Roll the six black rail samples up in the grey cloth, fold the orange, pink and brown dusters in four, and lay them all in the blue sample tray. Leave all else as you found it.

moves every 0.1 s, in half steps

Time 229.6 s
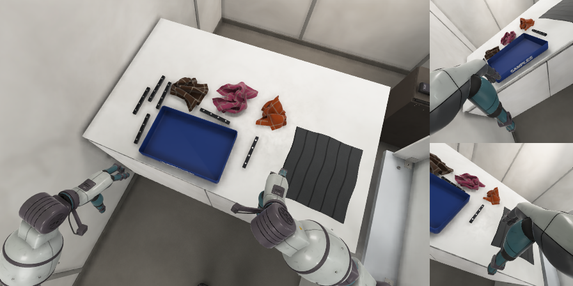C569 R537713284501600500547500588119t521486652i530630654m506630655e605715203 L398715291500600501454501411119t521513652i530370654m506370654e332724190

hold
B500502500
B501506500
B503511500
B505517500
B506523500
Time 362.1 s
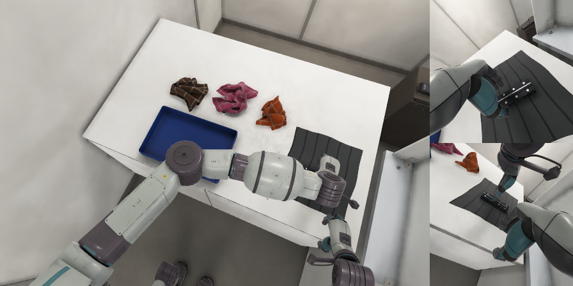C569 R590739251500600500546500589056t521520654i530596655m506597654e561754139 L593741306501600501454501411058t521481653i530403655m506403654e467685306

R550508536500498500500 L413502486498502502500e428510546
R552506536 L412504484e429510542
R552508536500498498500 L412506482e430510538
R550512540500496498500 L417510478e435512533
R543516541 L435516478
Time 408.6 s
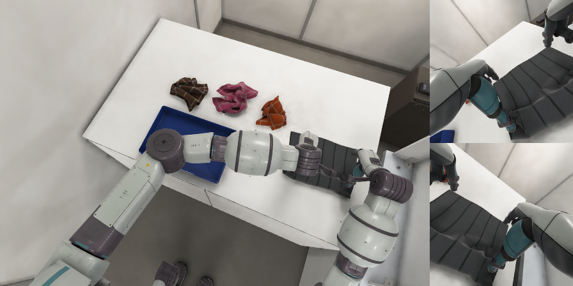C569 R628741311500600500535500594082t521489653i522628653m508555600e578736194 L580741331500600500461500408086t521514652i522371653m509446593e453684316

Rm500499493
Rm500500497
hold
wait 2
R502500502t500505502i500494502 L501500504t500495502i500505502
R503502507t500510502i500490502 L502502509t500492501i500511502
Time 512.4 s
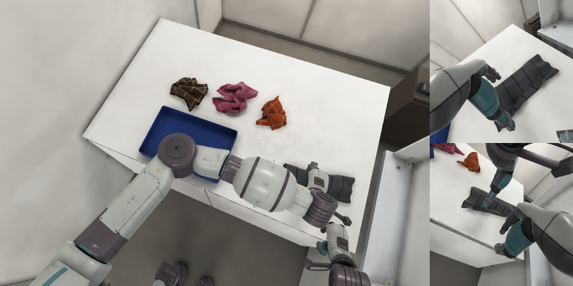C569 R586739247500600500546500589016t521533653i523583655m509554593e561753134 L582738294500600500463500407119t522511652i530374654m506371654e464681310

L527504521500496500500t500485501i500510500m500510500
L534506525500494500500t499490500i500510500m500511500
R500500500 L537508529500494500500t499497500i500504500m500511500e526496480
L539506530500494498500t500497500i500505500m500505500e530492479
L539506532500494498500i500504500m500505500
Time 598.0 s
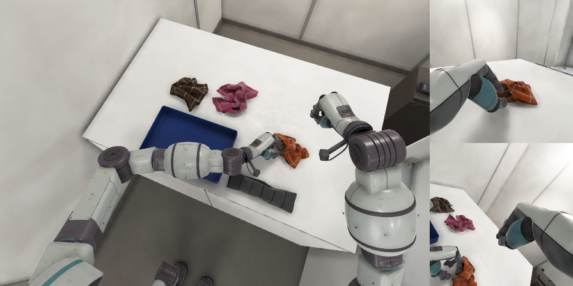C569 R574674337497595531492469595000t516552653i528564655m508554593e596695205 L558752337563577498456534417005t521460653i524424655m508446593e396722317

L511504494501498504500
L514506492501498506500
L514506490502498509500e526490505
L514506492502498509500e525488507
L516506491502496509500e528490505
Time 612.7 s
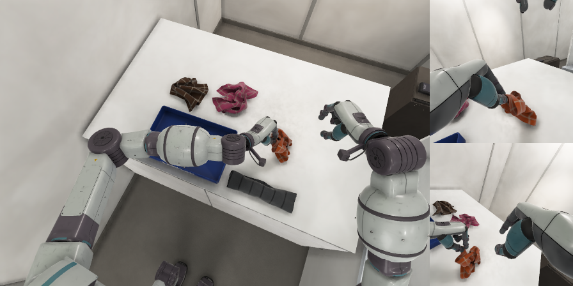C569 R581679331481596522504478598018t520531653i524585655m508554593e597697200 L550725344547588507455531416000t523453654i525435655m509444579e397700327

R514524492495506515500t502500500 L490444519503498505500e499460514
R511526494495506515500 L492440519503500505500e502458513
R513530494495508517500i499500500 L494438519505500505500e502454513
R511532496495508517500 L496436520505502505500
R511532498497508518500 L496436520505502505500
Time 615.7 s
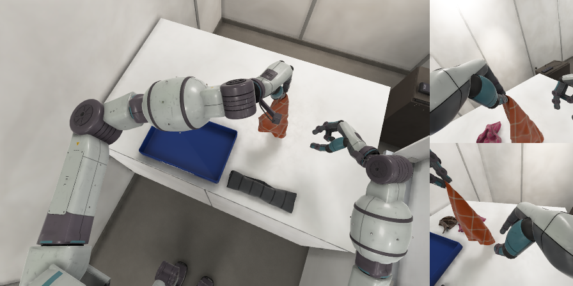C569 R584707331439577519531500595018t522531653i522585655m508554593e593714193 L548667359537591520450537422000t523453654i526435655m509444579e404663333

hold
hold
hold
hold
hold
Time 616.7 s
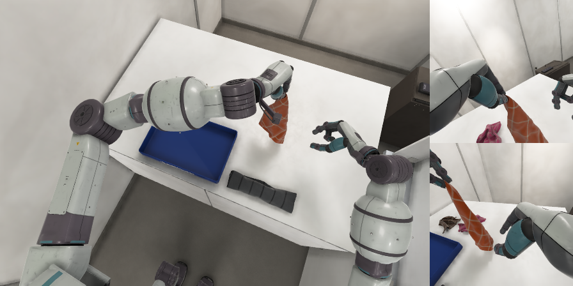C569 R584707331439577519531500595018t522531653i522585655m508554593e593714193 L548667359537591520450537422000t523453654i526435655m509444579e404663333

hold
hold
hold
hold
hold
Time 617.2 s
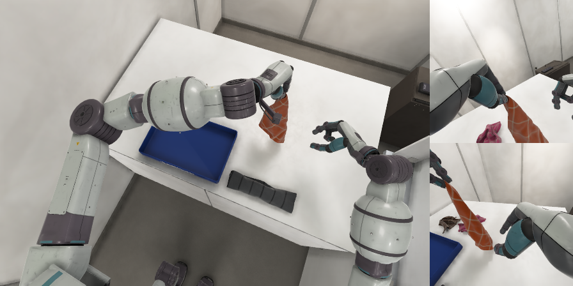C569 R584707331439577519531500595018t522531653i522585655m508554593e593714193 L548667359537591520450537422000t523453654i526435655m509444579e404663333

hold
hold
hold
hold
hold
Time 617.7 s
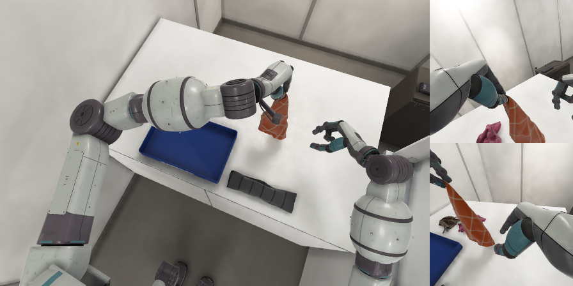C569 R584707331439577519531500595018t522531653i522585655m508554593e593714193 L548667359537591520450537422000t523453654i526435655m509444579e404663333

hold
hold
hold
hold
hold
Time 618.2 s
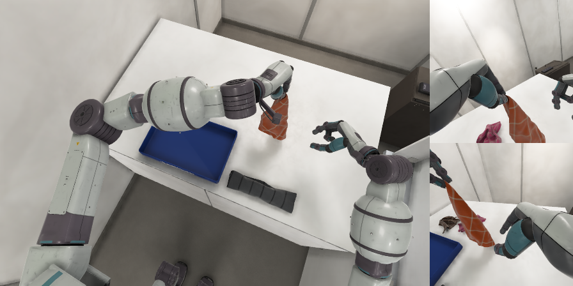C569 R584707331439577519531500595018t522531653i522585655m508554593e592714193 L548667359537591520450537422000t523453654i526435655m509444579e404663333

hold
hold
hold
hold
hold
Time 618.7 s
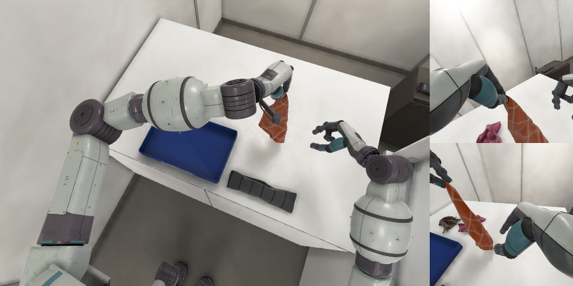C569 R584707331439577519531500595018t522531653i522585655m508554593e593714193 L548667359537591520450537422000t523453654i526435655m509444579e404663333

hold
hold
hold
hold
hold
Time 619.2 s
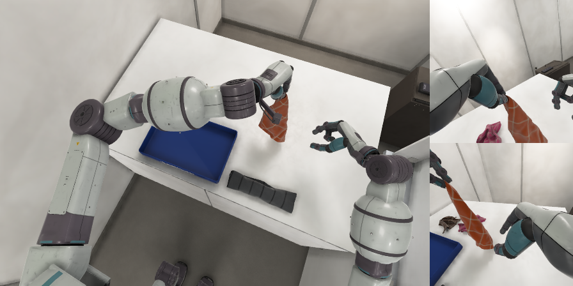C569 R584707331439577519531500595018t522531653i522585655m508554593e593714193 L548667359537591520450537422000t523453654i526435655m509444579e404663333

hold
hold
hold
hold
hold
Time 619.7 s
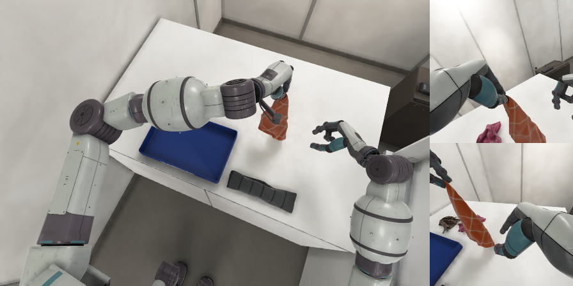C569 R584707331439577519531500595018t522531653i522585655m508554593e593714193 L548667359537591520450537422000t523453654i526435655m509444579e404663333

hold
hold
hold
hold
hold
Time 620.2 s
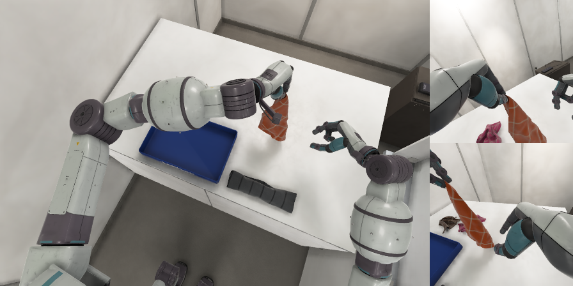C569 R584707331439577519531500595018t522531653i522585655m508554593e593714193 L548667359537591520450537422000t523453654i526435655m509444579e404663333

hold
hold
hold
hold
hold
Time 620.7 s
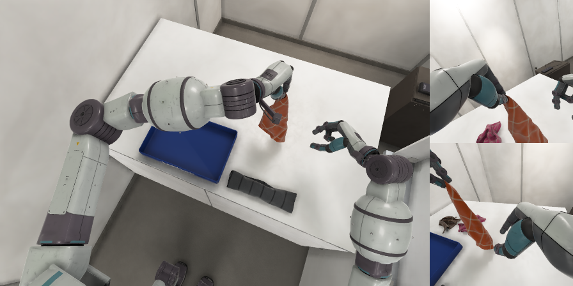C569 R584707331439577519531500595018t522531653i522585655m508554593e593714193 L548667359537591520450537422000t523453654i526435655m509444579e404663333

hold
Rt500504500i501496500 L500500498500504500500
R500502502500498502500t500504499i501495499m500500499 L501500496500510500500e490496500
R500502502502494502500t500501500i500497500m500500499 L499500496500516500500
R500502502502494502500t500501500i500498500 L497498495500520500500
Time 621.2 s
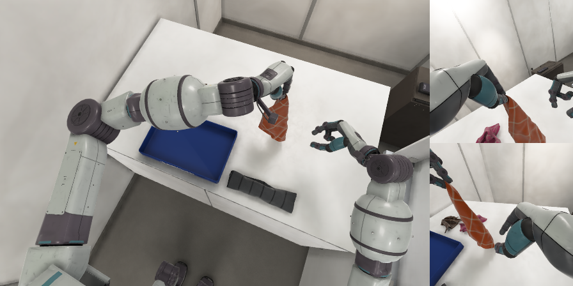C569 R584707331438576518528500596013t522534653i523581655m508554592e592714194 L548666358538591517444538426000t523453654i526435655m509444579e402663333

R500504502500494502500t500506499i500493499m500500498 L497500493498524500500t500489496i502512496
R500502502500494502500t499500500i500499500m500500501 L499498494498524500500t499490497i501510497
R500502502500494502500t499500500i500501500 L499498494498524500500t499489496i501511496
R502504502500494502500t500498501 L497498493500524500500t500486496i502513496
R500502502502494502500 L497498493500524500500t500487496i502511496
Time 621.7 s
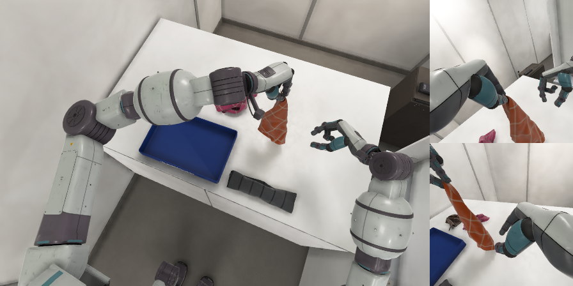C569 R584708331435575515523501597012t521535653i523580655m508554593e591714196 L548666356540591509429537440000t522453654i526436655m509444579e398664333

R500502502502494502500 L499498494498524500500t500489497i502509497
R500502502500494502500 L499498494498524502500t500488497i501512496e492496501
R502502502500494502500 L499500494498524502500t500489497i501512496
R500502502500494502500 L499498494498524500500t500487496i502513495
R502502502502494500500 L499498494498524500500t500489496i502511496
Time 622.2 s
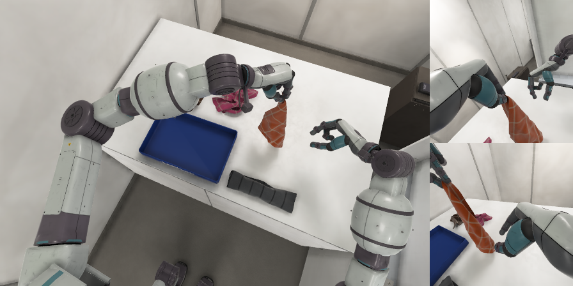C569 R583708332433574512518500598012t521535653i523581655m508554593e591715198 L548666354541591499418536455000t522452654i525435655m509444579e396665333

R500502502500494502500 L499498494500524500500t500490497
R500502502500494502500 L499500492500524500500
R500502502500494502500 L499500494498524500500
R500502502502494502500 L499500494498524502500t501490497
R500502502502494502500 L499498494498522502500
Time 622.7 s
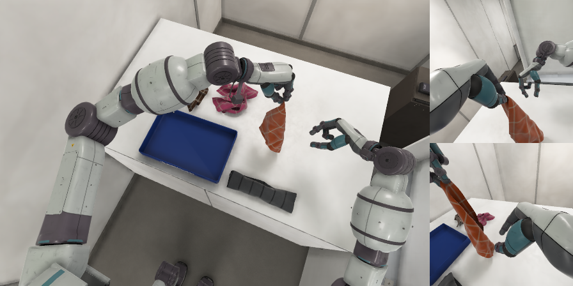C569 R583708332431572509513500599012t521535653i523581655m508554593e590714201 L547666352539592491410535473000t522452654i525435655m509444579e398667333

R500502502500494502500 L499498492500522500500e514502501
R502504502500494502500 L499498494500524500500
R500504502500494502500 L499498494498524500500
R500502502500494502500 L499500494498524502500
R500502502500494502500 L501500492498522502500
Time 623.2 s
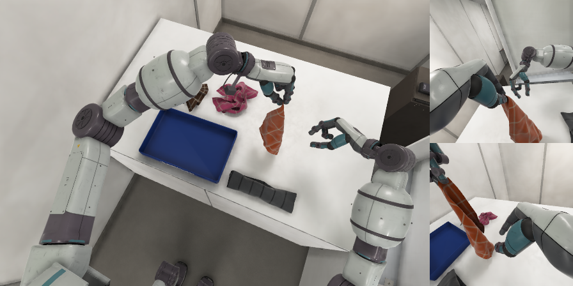C569 R583709332430571505507500600012t521535653i523581655m508554593e589714203 L547666350536592483407535492000t522452654i525435655m509444579e402669333

L501498494500518502500
R500500502502496500500 L501498496500514500500
L500498498500508500500
R500500502500498500500 L500500498
hold
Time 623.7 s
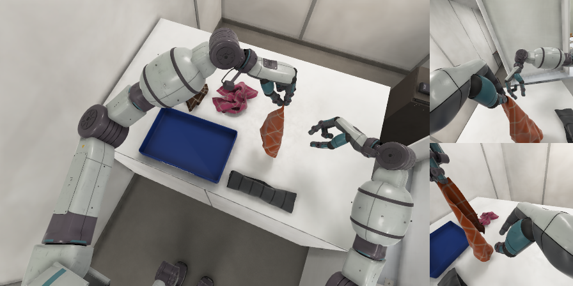C569 R583709333429571503505500600012t521535653i523581655m508554593e589714205 L547665349534592480406534500000t521452654i525435655m509444579e405670332

hold
hold
hold
hold
hold
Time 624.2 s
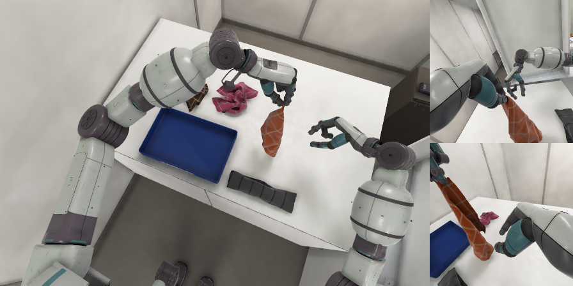C569 R583709333429571503505500600012t521535653i523581655m508554593e589714205 L547665349534592480406534500000t521452654i525435655m509444579e405670332

hold
hold
hold
hold
hold
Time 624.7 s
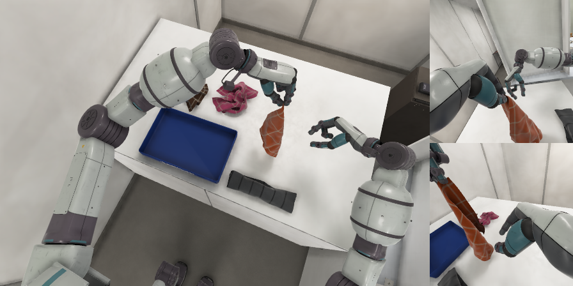C569 R583709333429571503505500600012t521535653i523581655m508554593e589714205 L547665349534592480406534500000t521452654i525435655m509444579e405670332

hold
hold
hold
hold
R493504507
R485506514500498502500
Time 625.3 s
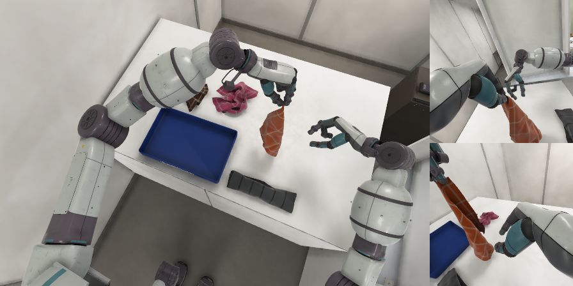C569 R582710334429571503505500600012t521535653i523581655m508554593e588714205 L547665349534592480406534500000t521452654i525435655m509444579e405670333

R473512524
R468514531500496502500
R463518536500496502500
R465516536500496502500
R465516536500496502500
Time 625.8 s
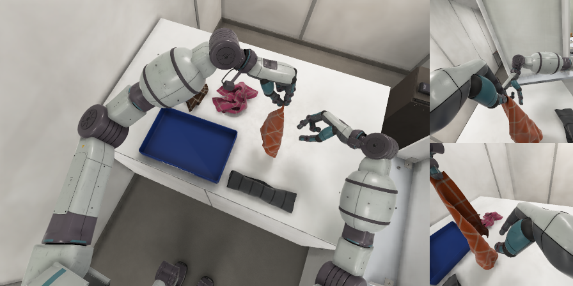C569 R574713342428569500501500600012t521535653i523581655m508554593e584715213 L547665349534592480406534500000t521452654i525435655m509444579e405670332

R463514534502496502500e483500527
R463516534502496502500
R465516534
R465518536500496502500
R465516534
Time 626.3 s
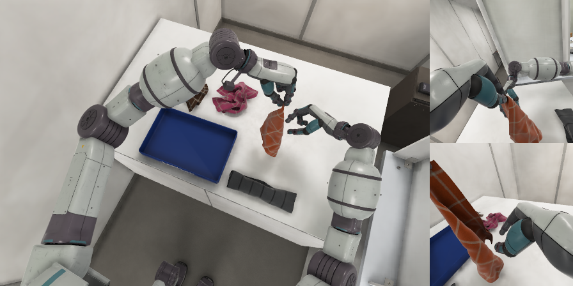C569 R565717350426568498497500600012t521535653i523581655m508554593e579716221 L547665349534592480406534500000t521452654i525435655m509444579e405670332

R471512527500498502500
R478510518500498502500
R488504510
hold
hold
hold
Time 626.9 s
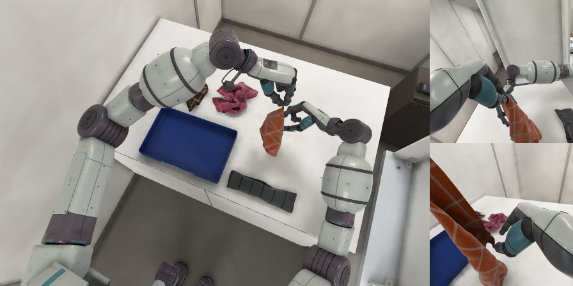C569 R561719354426567497496500600012t521535653i523581655m508554593e576716225 L547665349534592480406534500000t521452654i525435655m509444579e405670332

R498502500
R494506501
R488510500
R486514499
R484514497
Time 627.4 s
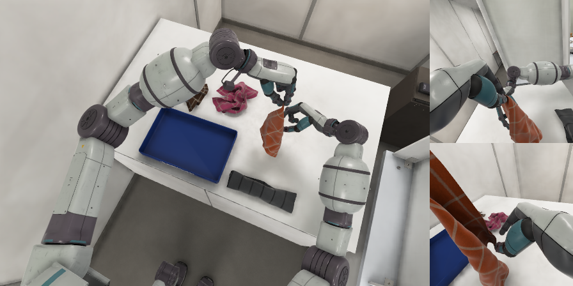C569 R559721354426567497496500600012t521535653i523581655m508554593e576717224 L547665349534592480406534500000t521452654i525435655m509444579e405670332

R484514499
R484512501
R483512503
R481512503
R481510505
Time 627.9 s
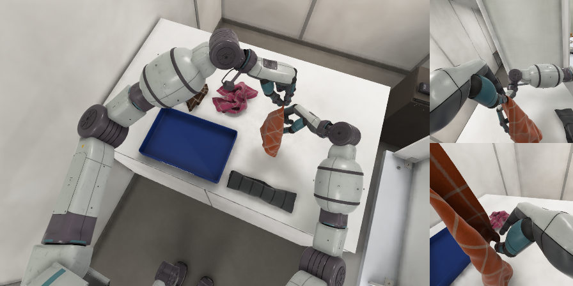C569 R555724354426567497496500600012t521535653i523581655m508554593e574720224 L547665349534592480406534500000t521452654i525435655m509444579e405670332

R480508507
R482508507
R485508505
R489504504
R493502503
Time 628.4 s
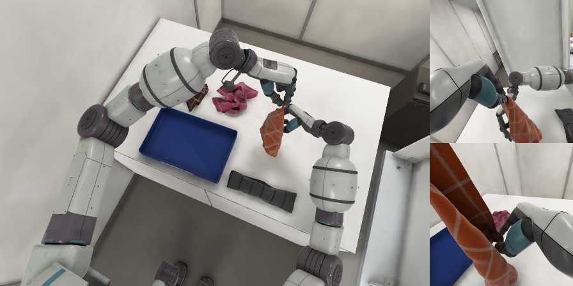C569 R551726356426567497496500600012t521535653i523581655m508554593e573722225 L547665349534592480406534500000t521452654i525435655m509444579e405670332

hold
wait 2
Rt500505500i500497500
Rt500506500i500495500
Rt500506500
Rt500505500i501495500
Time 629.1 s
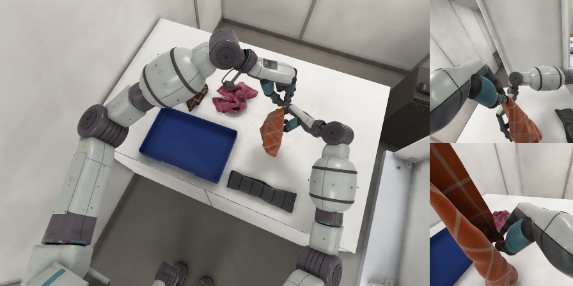C569 R551726356426567497496500600005t522540653i524577655m508554593e573722225 L547665349534592480406534500000t521452654i525435655m509444579e405670332

Rt500505500i501495500
Rt500505500i501495500
Rt500505500i501495500
Rt499505500i500495500
Rt499505500i500495500
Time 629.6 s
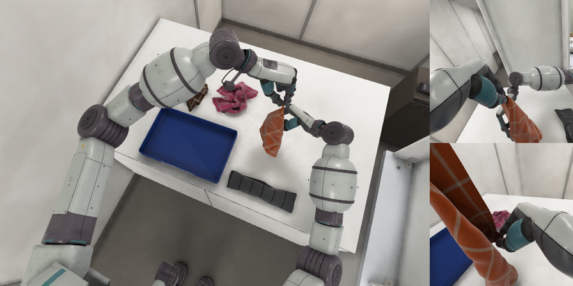C569 R551726356426567497496500600000t522547654i525570655m508554593e573722225 L547665349534592480406534500000t521452654i525435655m509444579e405670332

Rt500505500i500495500
Rt500506499i501494499
Rt500508499i501493498
Rt501507498m500500499
Rt501513496i502487496m500500497
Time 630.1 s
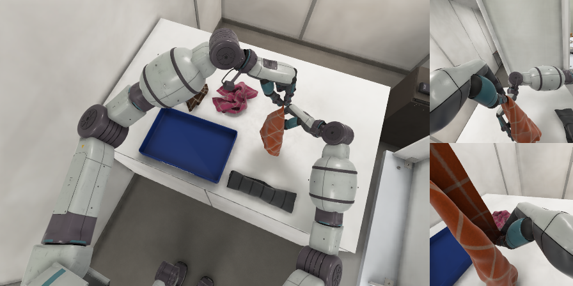C569 R551726356426567497496500600000t521550654i524569656m508554593e573722225 L547665349534592480406534500000t521452654i525435655m509444579e405670332

Rt502519493i503480493m500499496
Rt503520493i504479493m500500496
Rm500500496
Rm500500496
Rt501522492i502480492m500500496
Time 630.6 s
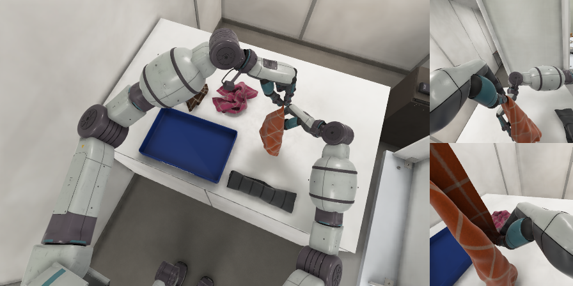C569 R551726356426567497496500600000t522549655i527566656m508554587e573722225 L547665349534592480406534500000t521452654i525435655m509444579e405670332

Rm500500496
Rm500500496
Rm500500496
Rm500500496
Rm500501497
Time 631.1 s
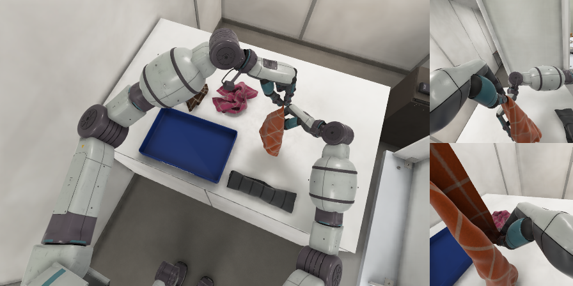C569 R551726356426567497496500600000t521549654i525567656m508554581e573722225 L547665349534592480406534500000t521452654i525435655m509444579e405670332

hold
Rm500501499
hold
hold
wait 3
R504496499
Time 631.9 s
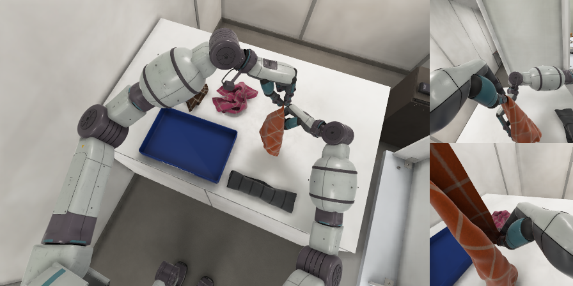C569 R551726356426567497496500600000t520549654i525567656m508555579e573722225 L547665349534592480406534500000t521452654i525435655m509444579e405670332

R509494496500502498500
R516490493501502496500
R520490491501502496500
R522486492501502496500
R520488491
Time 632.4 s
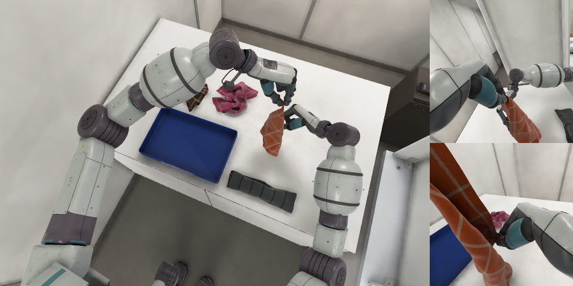C569 R555724354428569499498500600000t520549654i525567656m508555579e575720223 L547665349534592480406534500000t521452654i525435655m509444579e405670332

R520486493501502496500
R520488493
R520486491499502496500
R520488491499502496500
R518488493e516488493
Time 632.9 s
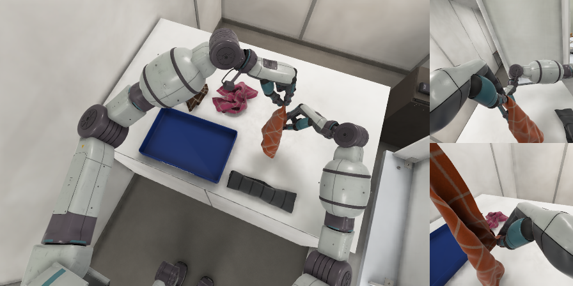C569 R560720352430571500500500600000t520549654i525567656m508555579e577718221 L547665349534592480406534500000t521452654i525435655m509444579e405670332

R513494494500500498500
hold
R502498500
hold
hold
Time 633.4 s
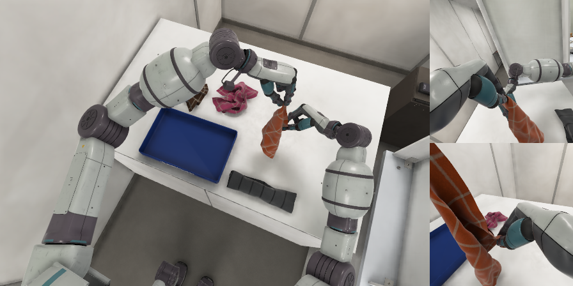C569 R562720352430572500499500600000t520549654i525567656m508555579e579717220 L547665349534592480406534500000t521452654i525435655m509444579e405670333

hold
hold
hold
hold
hold
hold
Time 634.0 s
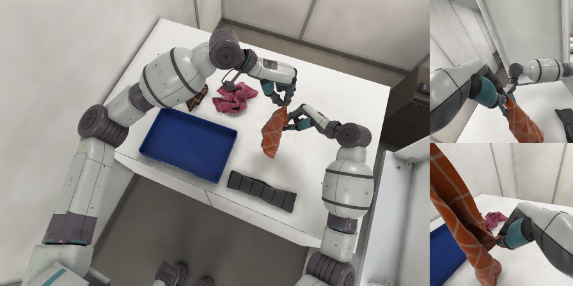C569 R562720352430572500499500600000t520549654i525567656m508555579e579717220 L547665349534592480406534500000t521452654i525435655m509444579e405670333

R507494497501502496500 L496504497500502502500
R517488495501502494500 L495508495499504504500
R528478493504502491500 L491514492499508504500
R534476490506502489500 L490518490497510504500
R539472489506502487500 L490522490497510506500
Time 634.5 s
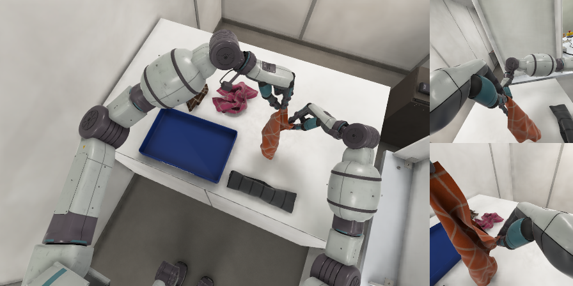C569 R568716350436577503501497600000t520549654i525567656m508555579e581715219 L545668347530592477405532504000t521452654i525435655m509444579e405672332

R539472489505502487500 L490524490497508508500
R536470490505504487500 L490524488499510508500
R536470490505504485500 L488524488499510506500e498502500
R534468492505502485500 L488522488499510506500
R532466494505502485500 L488522488499510506500
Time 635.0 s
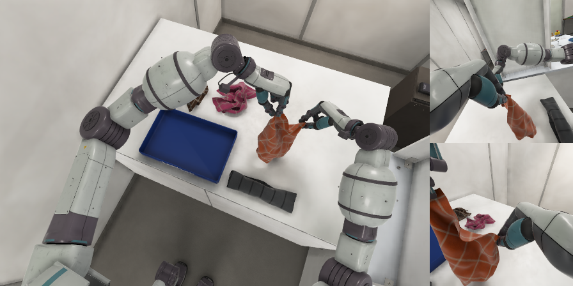C569 R577708348446584508503492600000t520549654i525567656m508555579e586710216 L542674344523594474404527512000t521452654i525435655m509444579e405673332

R531464496505504483500 L488524486499510506500
R529462495505504483500 L490526486499512506500
R525460496505504483500 L490526486499512506500
R523458498505502483500 L490526486499512506500
R523456498505502483500 L489526484499510506500
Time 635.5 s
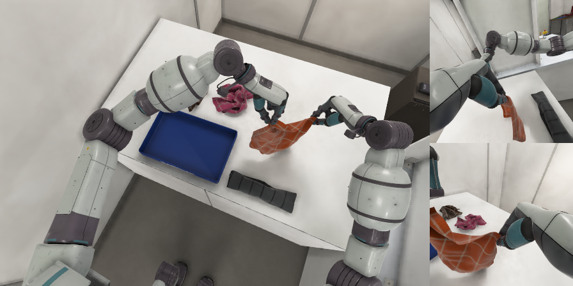C569 R585698347460590513504487599000t520549654i525567656m508555579e589704214 L539681340516595471405522521000t521452654i525435655m509444579e406676332

R521456498505504483500 L489526484499510506500
R520458500506504481500 L491526484501510506500
R520458500506504481500 L490524486501512506500
R516466499503502486500 L492520488499510506500
R512474500502502490500 L494516491499506504500
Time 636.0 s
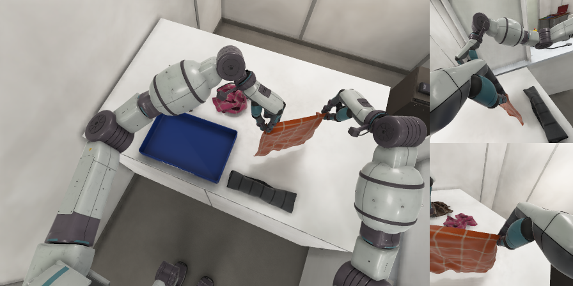C569 R590689347473595517505483598000t520549654i525567656m508555579e592698214 L536687336509595470406518529000t521452654i525435655m509444579e407678331

R506486501 Le498494502
Re505492495
hold
L500500500
hold
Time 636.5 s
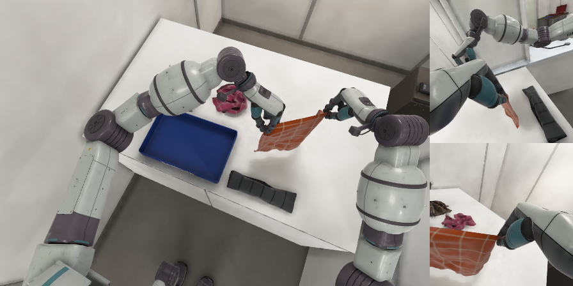C569 R591688347475595518505483598000t520550654i525567656m508555579e592696214 L536688336508595470406517530000t521452654i525435655m509444579e407678332

hold
hold
hold
hold
hold
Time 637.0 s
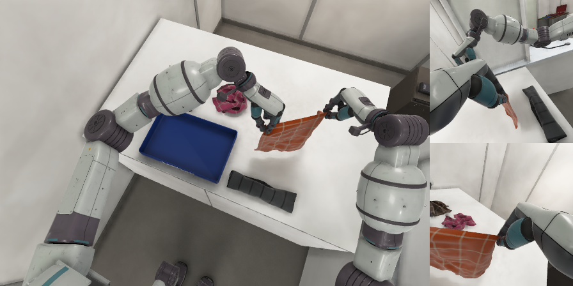C569 R591688347475595518505483598000t520550654i525567656m508555579e592696214 L536688336508595470406517530000t521452654i525435655m509444579e407678332

hold
hold
hold
hold
hold
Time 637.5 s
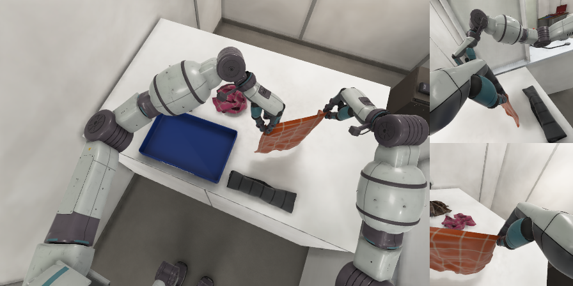C569 R591688347475595518505483598000t520550654i525567656m508555579e592696214 L536688336508595470406517530000t521452654i525435655m509444579e407678332

hold
hold
hold
hold
hold
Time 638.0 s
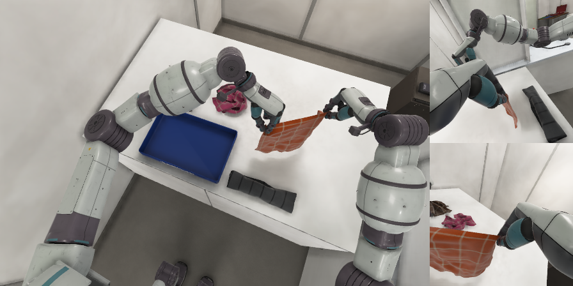C569 R591688347475595518505483598000t520550654i525567656m508555579e592696214 L536688336508595470406517530000t521452654i525435655m509444579e407678332

hold
hold
hold
hold
hold
